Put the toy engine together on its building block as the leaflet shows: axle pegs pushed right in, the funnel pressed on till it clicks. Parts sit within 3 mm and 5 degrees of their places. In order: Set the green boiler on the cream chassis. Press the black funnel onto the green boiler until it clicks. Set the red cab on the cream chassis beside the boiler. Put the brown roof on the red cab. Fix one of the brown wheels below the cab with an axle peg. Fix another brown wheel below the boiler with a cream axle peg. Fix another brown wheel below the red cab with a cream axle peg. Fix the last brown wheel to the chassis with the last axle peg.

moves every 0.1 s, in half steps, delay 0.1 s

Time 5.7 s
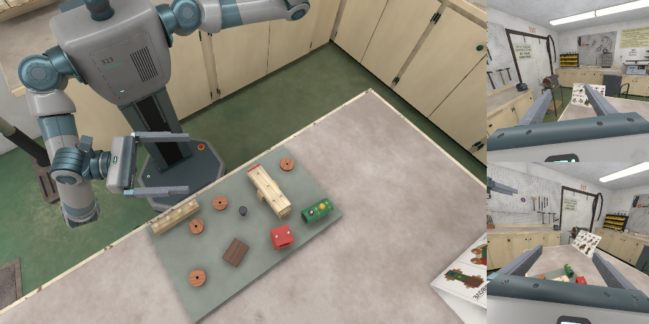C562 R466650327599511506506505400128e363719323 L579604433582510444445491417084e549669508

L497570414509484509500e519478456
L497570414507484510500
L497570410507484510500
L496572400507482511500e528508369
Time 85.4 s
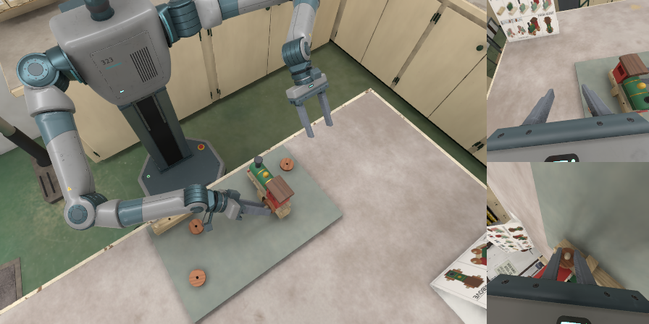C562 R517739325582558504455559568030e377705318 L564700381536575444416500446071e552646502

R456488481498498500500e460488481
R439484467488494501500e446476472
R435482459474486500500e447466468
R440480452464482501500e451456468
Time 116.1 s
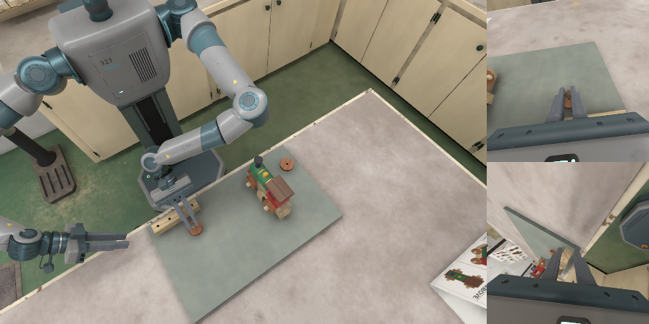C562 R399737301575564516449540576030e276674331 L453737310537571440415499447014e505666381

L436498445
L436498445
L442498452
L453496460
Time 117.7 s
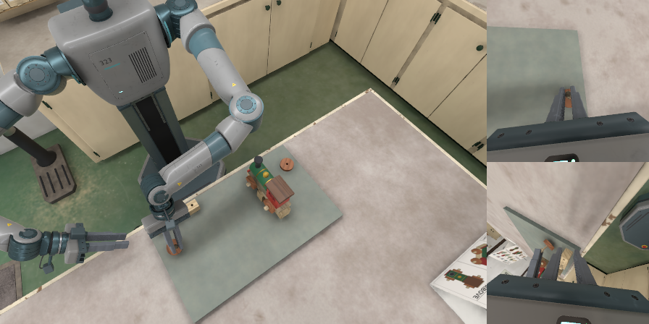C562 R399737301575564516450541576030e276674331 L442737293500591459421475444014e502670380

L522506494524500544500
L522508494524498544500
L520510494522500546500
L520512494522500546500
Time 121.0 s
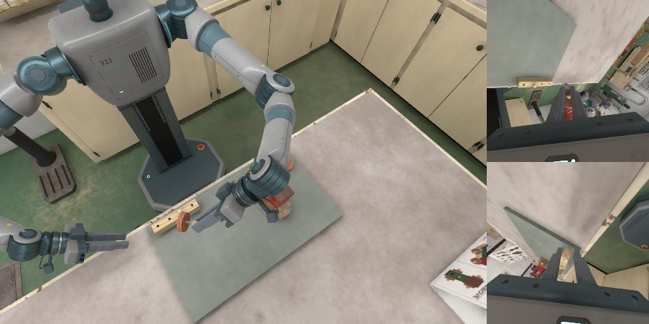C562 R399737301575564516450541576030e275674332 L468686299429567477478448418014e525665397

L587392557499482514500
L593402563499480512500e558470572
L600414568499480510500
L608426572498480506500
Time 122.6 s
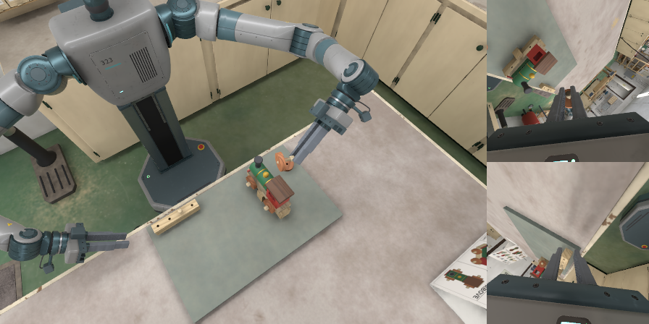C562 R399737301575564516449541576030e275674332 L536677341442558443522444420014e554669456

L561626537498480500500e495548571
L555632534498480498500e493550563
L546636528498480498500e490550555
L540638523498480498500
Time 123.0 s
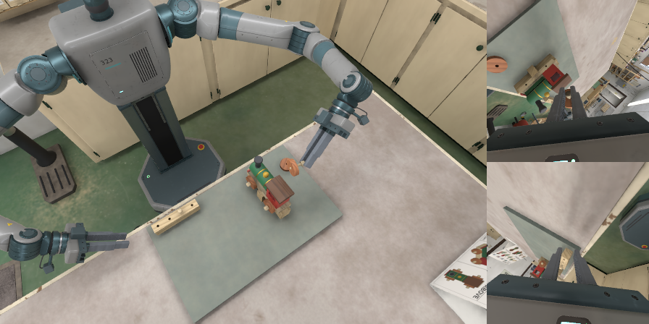C562 R399737301575564516449541576030e276674332 L547698347448557437531443424014e554677468

L529640518498478498500
L519640511500478498500
L498630498500480498500
L481614485498482498500e485546507
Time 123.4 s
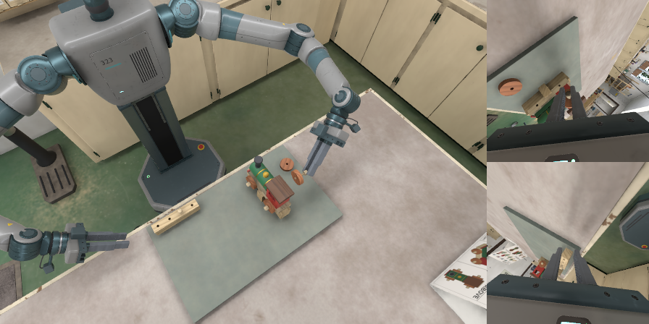C562 R399737301575564516449540576030e276674331 L552721349457557430539442428014e552685477

L464582475498486498500
L460552471500488498500
L466524479500494500500
hold
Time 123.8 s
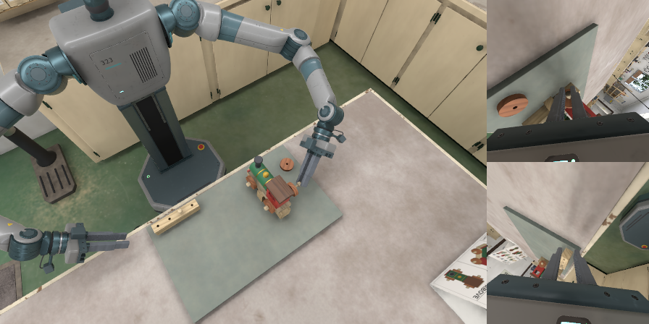C562 R399737301575564516449540576030e276674331 L548737346463557426545441432014e550692478

hold
hold
hold
hold
hold
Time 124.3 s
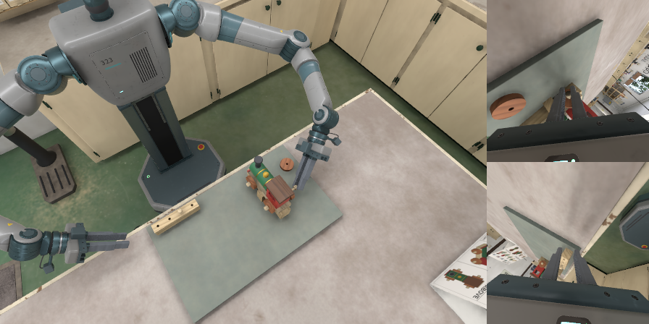C562 R399737301575564516449541576030e276674331 L546738344464557426546442433014e550693477

hold
hold
L498498500
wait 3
L492498495
L483496489498502502500
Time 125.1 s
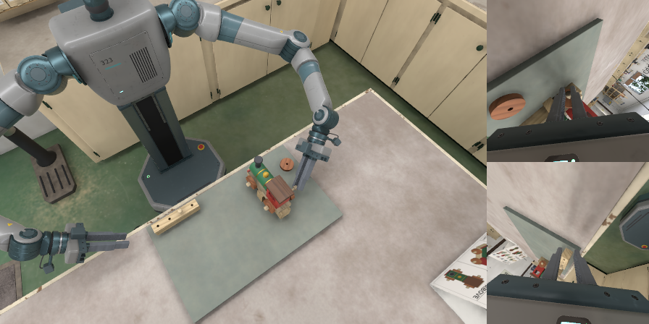C562 R399737301575564516449541576030e276674331 L546738344464557426546442433014e550693477

L479496486
L481498489
L488498495
hold
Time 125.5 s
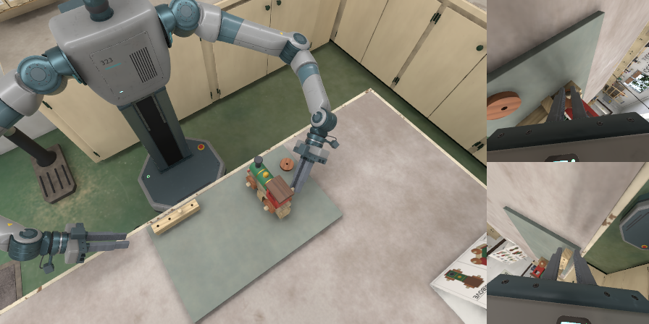C562 R399737301575564516449540576030e276674331 L543738342463556426546442433014e549694475

L496498500
hold
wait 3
L492498497
L483498491
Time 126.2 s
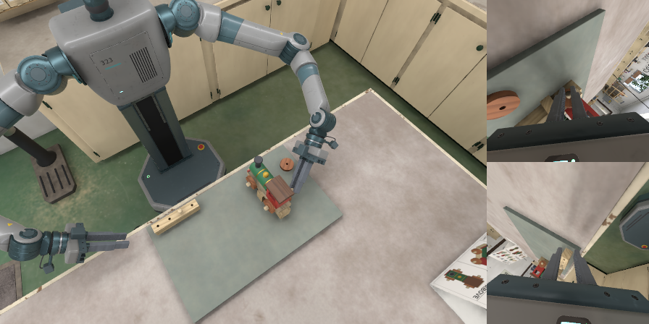C562 R399737301575564516449541576030e276674331 L542738342463556426546442433014e549694475

L477498486
L475498486
L481498489
hold
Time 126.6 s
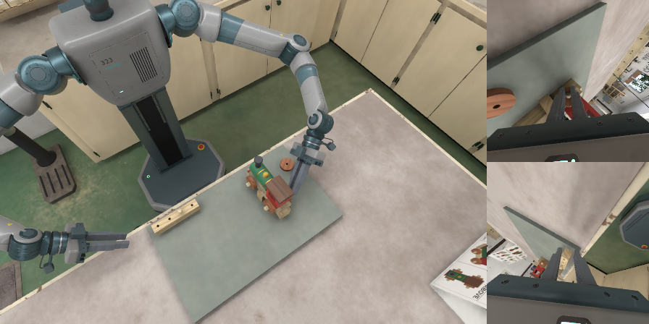C562 R399737301575564516449541576030e276674331 L539738340463556426546442433014e549694473

hold
hold
hold
hold
L496498500500500500516
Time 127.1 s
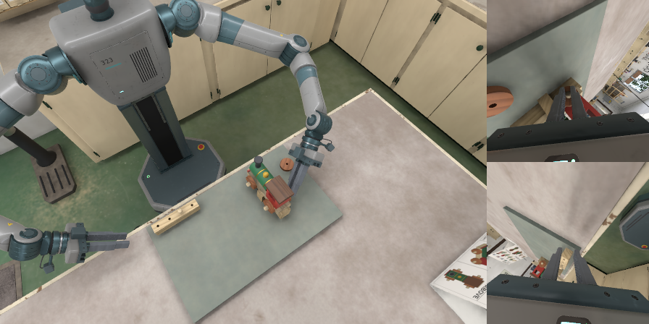C562 R399737301575564516449541576030e276674331 L539738339463556426546442433014e549694473

hold
hold
hold
hold
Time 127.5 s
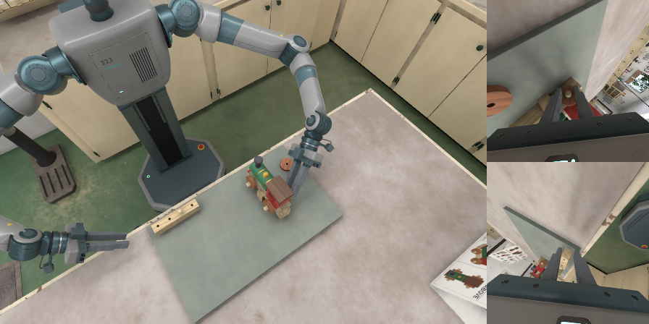C562 R399737301575564516450541576030e276674332 L538738339463556426546442433030e549694473

hold
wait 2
L516492519
L535486535498500498500
L560476551497504492500e507478534
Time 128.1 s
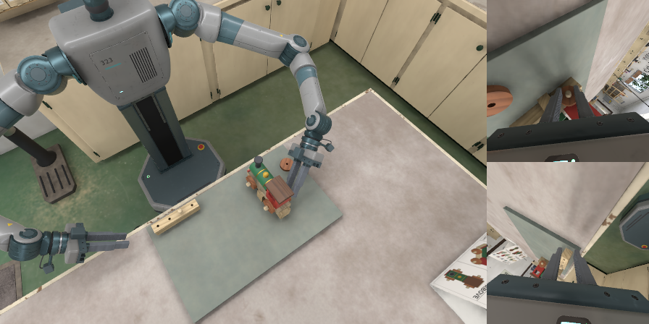C562 R399737301575564516449540576030e276674331 L539738339463556426546442433030e549694473

L574466554495508484500e509470533
L584444546490514473500
L579424532487518465500
L567404513487520461500
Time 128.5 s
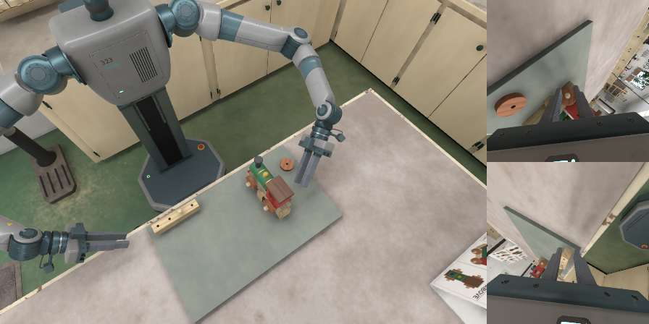C562 R399737301575564516449541576030e276674331 L550733347465557426539437433030e550690479

L550390496487522459500
L526384478489522457500
L503386464489522457500
L474394450489522457500e512462449
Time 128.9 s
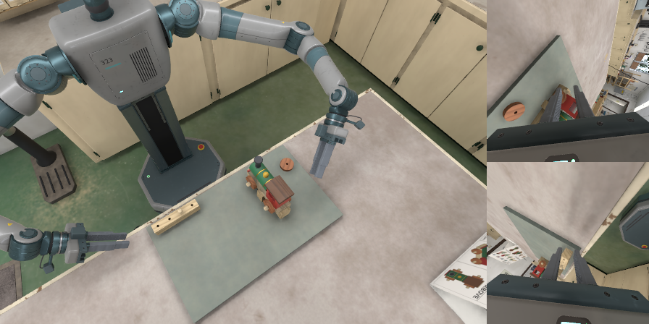C562 R399737301575564516449540576030e276674331 L559717347469559425515425435030e552684478

L451408438489524459500e509466441
L428426429489524459500
L414442424491524459500
L402460423491524459500
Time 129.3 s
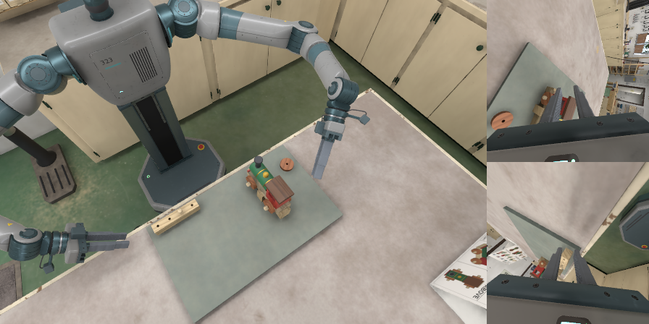C562 R399737301575564516449541576030e276674331 L553701338473561425487421440030e554678470

L396474426491524459500
L388490432493524458500
L383498441493524458500
L376506453493526458500
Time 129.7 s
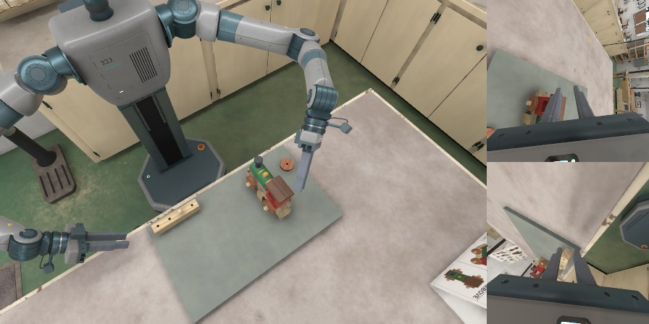C562 R399737301575564516449540576030e276674331 L537697325478563426461424447030e553677458

L371514464493526458500
L368520478495526458500e485504439
L365524488495526460500
L364528501495526462500
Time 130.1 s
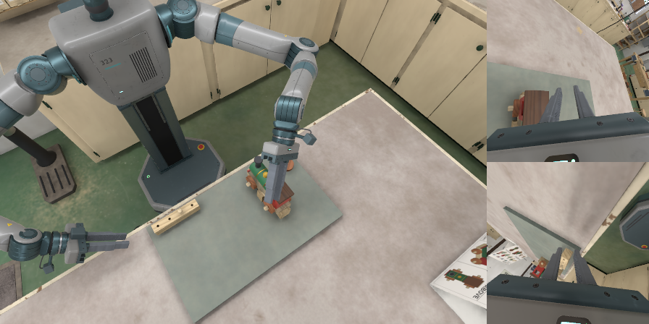C562 R399737301575564516449540576030e276674331 L516699318483565426437435458030e551678447

L362534509497526462500
L365536517497524464500
L367538520497524464500
L368540526499524466500
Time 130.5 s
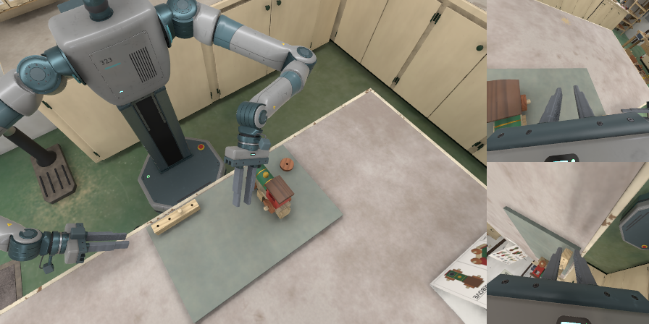C562 R399737301575564516450540576030e276674331 L493704319487567427419451469030e548679437

L368542528499526466500
L370544530499526466500
L372548530499526466500
L372552526501526466500
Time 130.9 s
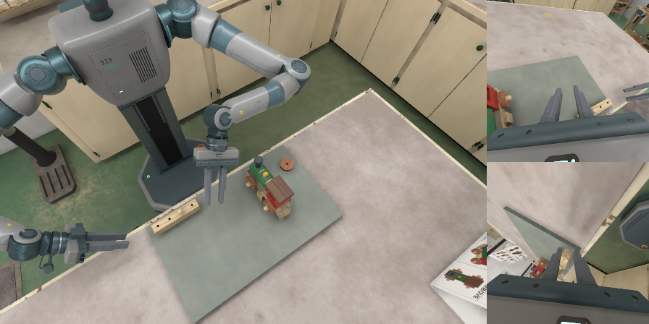C562 R399737301575564516450540576030e276674331 L472711323490568428407468482030e542683425

L375556522501526466500
L385560513501524466500
L400562506502524468500
L428558498502518476500
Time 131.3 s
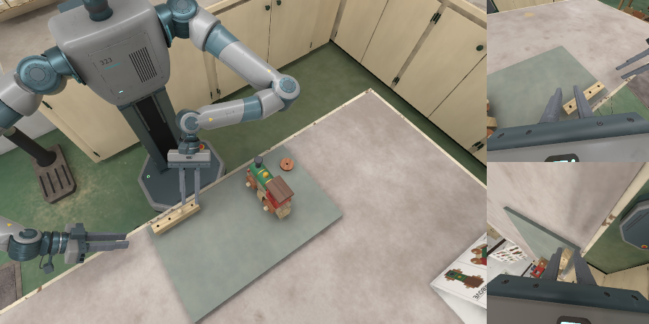C562 R399737301575564516450540576030e276674331 L451721326493570429401487496030e531686410

L453552494503514482500
L475534494
L490518499500504496500
hold
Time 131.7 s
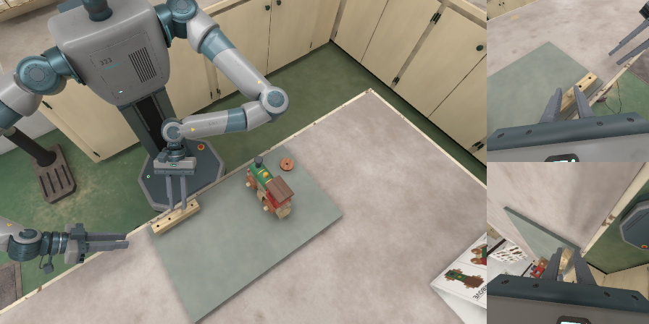C562 R399737301575564516450540576030e276674331 L441730325496572430400499505030e523689402

hold
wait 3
L502496502
hold
hold
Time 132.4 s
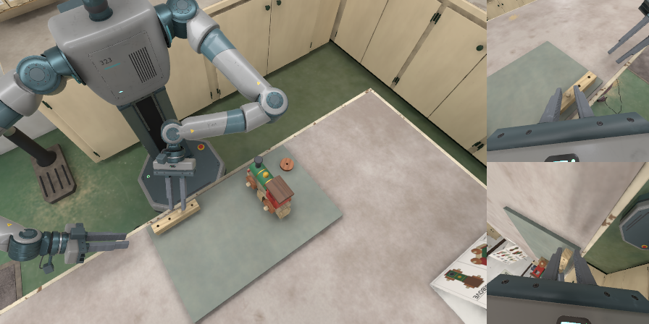C562 R399737301575564516450541576030e276674331 L441731325496571430400500506030e522690402

L502502502
L504506500
L504510498
L502512498
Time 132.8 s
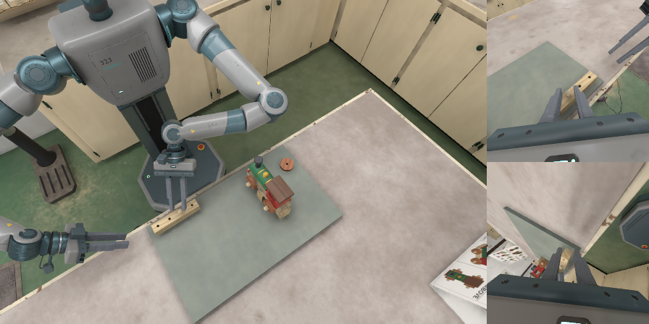C562 R399737301575564516450541576030e276674331 L441731325496571430400500506030e523690402

L502518496
L499524492
L500520494
hold
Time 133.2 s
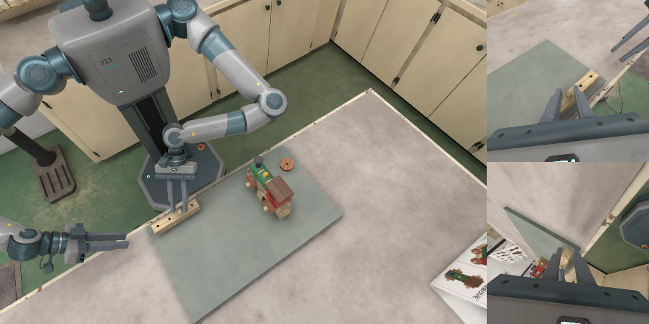C562 R399737301575564516450541576030e276674331 L441734323496571430400500506030e522692403

hold
hold
hold
L502498502500500500470
hold
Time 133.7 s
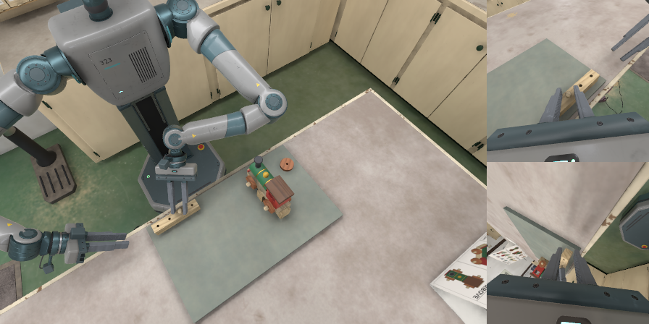C562 R399737301575564516450541576030e276674331 L441736323496571430400500506030e522692403

hold
hold
hold
hold
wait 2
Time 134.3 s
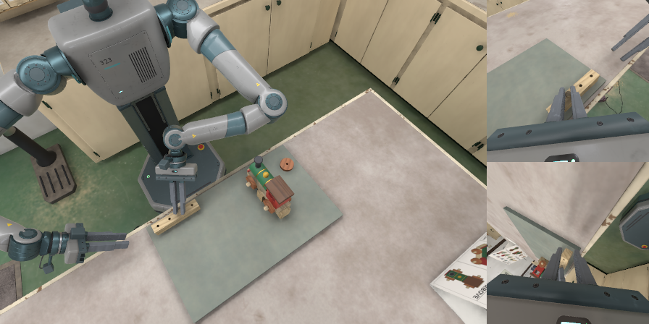C562 R399737301575564516450541576030e276674331 L441736323496572430400499506014e522692403

hold
hold
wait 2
L500474502
L502446502
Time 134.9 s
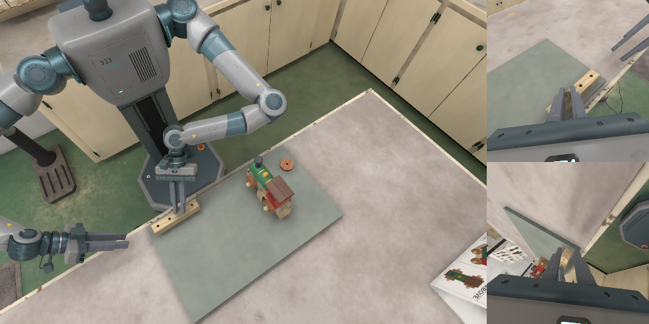C562 R399737301575564516450541576030e276674331 L441736323496572430400499506014e522692403

L504416502500498500500e500454478
L510400501500494500500
L534390497500488500500
L564388493500480500500
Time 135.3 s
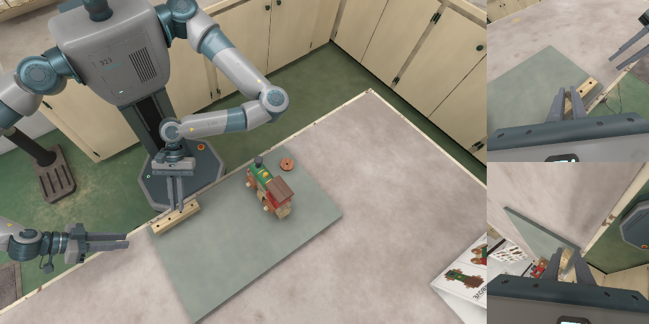C562 R399737301575564516450540576030e276674331 L442723323497572430400499504014e523686401

L595398489500474500500
L617412485500472500500
L631426482500472498500
L639434481500472498500
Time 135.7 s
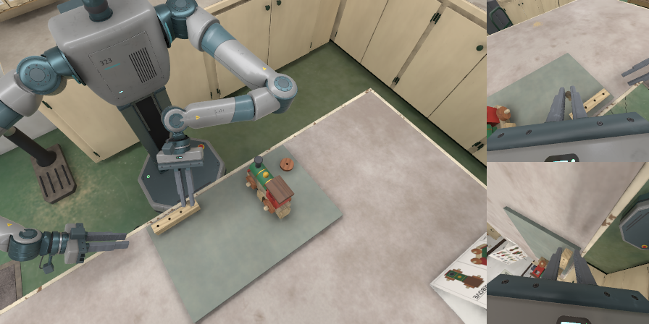C562 R399737301575564516450541576030e276674331 L457707320506572431400499490014e528674402

L643440483500472498500
L643448487500472500500
L646452495498472500500
L649456504498472500500
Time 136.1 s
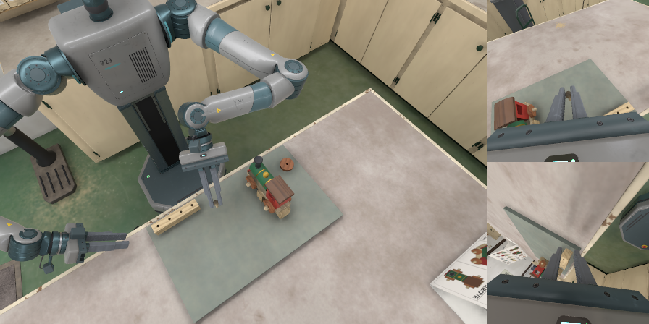C562 R399737301575564516450541576030e276674331 L481697316517572433403500475014e535666409

L650460518498470500500
L647466535500470500500
L643472553500470498500e538490571
L636478568500470498500
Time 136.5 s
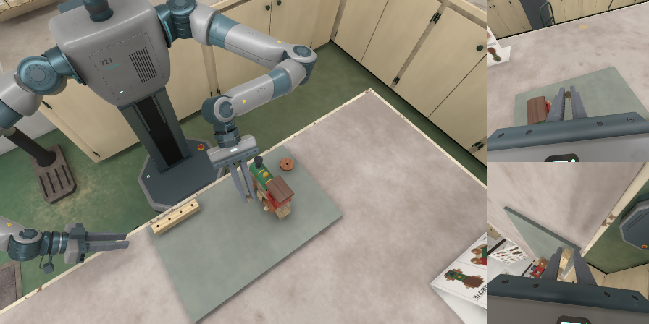C562 R399737301575564516450541576030e276674332 L505691319528572436409499459014e543662420

L627486586500470498500
L618494599500470500500
L609506610500470500500
L599518617500472500500
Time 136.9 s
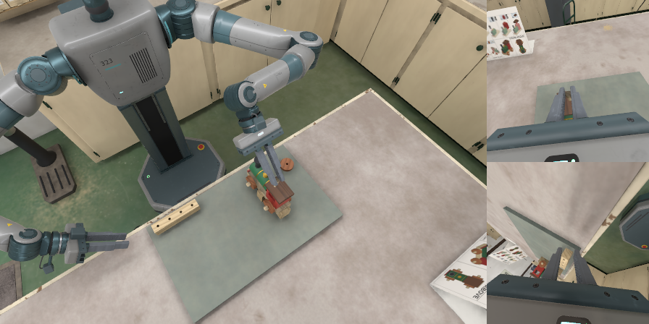C562 R399737301575564516450541576030e275674332 L526689332539571442417500444014e550661435

L588534620500472500500
L576552621500474500500
L561572616502474500500
L543592609502474500500
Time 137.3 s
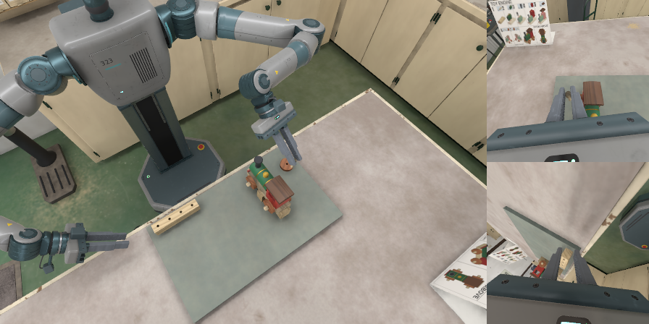C562 R399737301575564516450541576030e275674332 L541695351547571448426499432014e555663453

L520608597502472500500
L501618584500472500500
L489622569500474500500
L484616555500476500500
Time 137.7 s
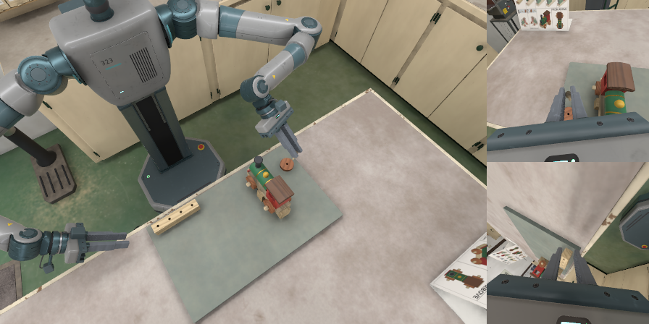C562 R399737301575564516450541576030e276674331 L544713366554571456438499422014e555671465

L485600539500480500500
L490578525500486500500
L495548512
L498524506500496500500
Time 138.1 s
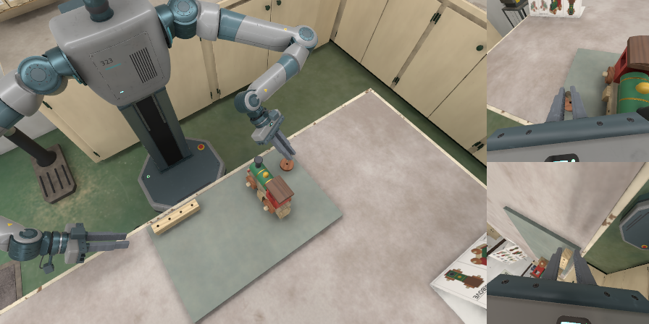C562 R399737301575564516449540576030e276674331 L542729372559571462446499416014e553681466

hold
hold
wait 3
L498500502500500498500
L496504502
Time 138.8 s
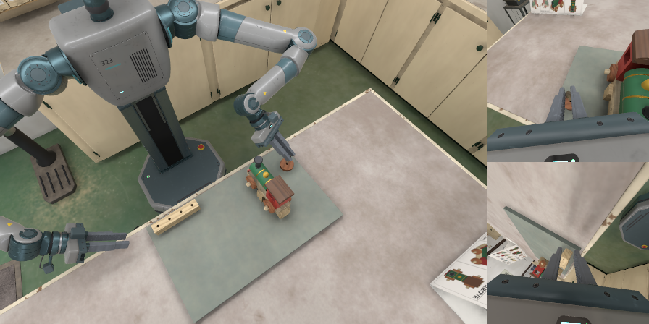C562 R399737301575564516449541576030e276674331 L542732373559571463447500415014e553682466

L496510502
L496512502
L498514502
L500514502
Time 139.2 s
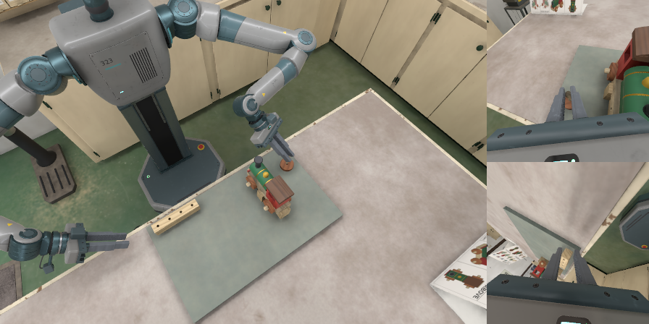C562 R399737301575564516450540576030e276674331 L542733373560571463447500415014e553683465

L500510502
hold
hold
hold
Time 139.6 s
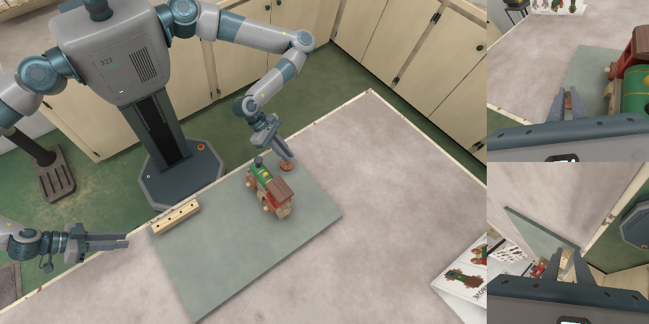C562 R398737301575564516450541576030e276674331 L542734372561570463447500415014e552684465

L500502502
L500496504
L500494504498502498500
L498492504494502494500
L498494504
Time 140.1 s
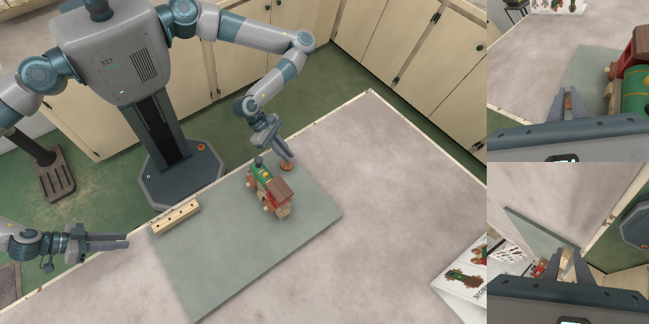C562 R399737301575564516449540576030e276674331 L542734372560571463447500415014e552684465

L498498504
L500504502
L500508500
L500510500
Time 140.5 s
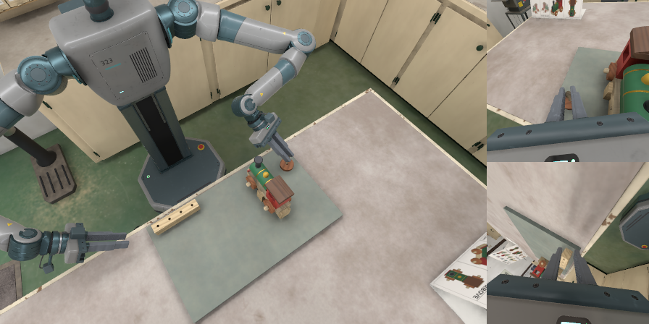C562 R399737301575564516450541576030e276674331 L542733373562568460447499415014e552685466

L500508502
L500506504
hold
hold
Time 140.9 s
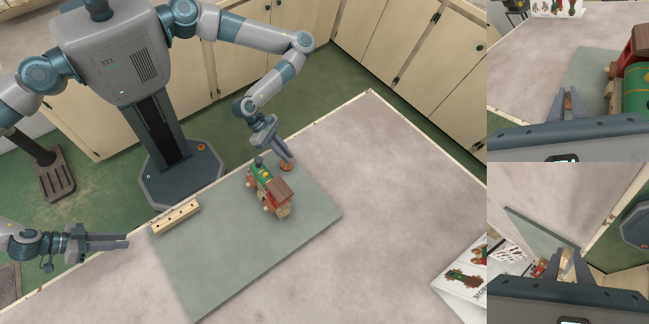C562 R399737301575564516449540576030e276674331 L542735372562568460447499415014e552685466

hold
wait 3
L498500502
hold
hold
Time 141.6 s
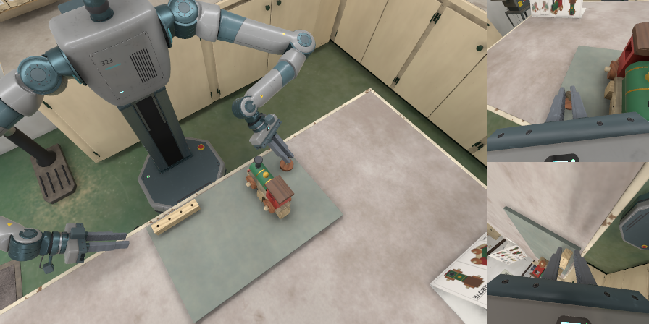C562 R399737301575564516450541576030e276674331 L542735373562568460447499415014e552685467

hold
L500508502
L500516502498500502500
L504516506493500513500
L511508509484500527500
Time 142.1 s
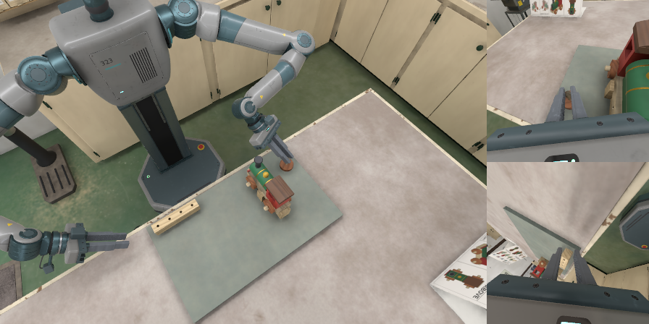C562 R399737301575564516450541576030e276674331 L542736373561568460447499415014e552686467

L517502513479500538500
L519500515477500544500
L521498514475500544500
L521498514475500546500
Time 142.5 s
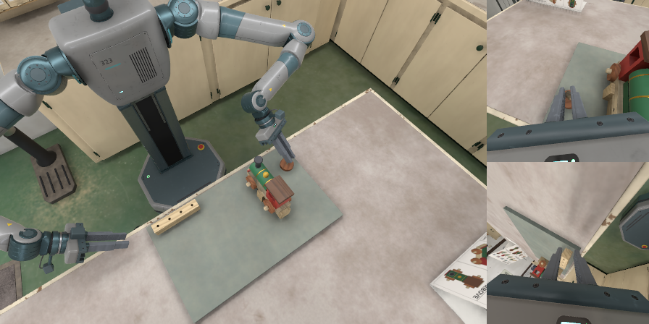C562 R399737301575564516450541576030e276674331 L544737374549573453448481416014e553682478

L521500514475500546500
L521502514477498546500
L521504514477498544500
L521506514477498544500
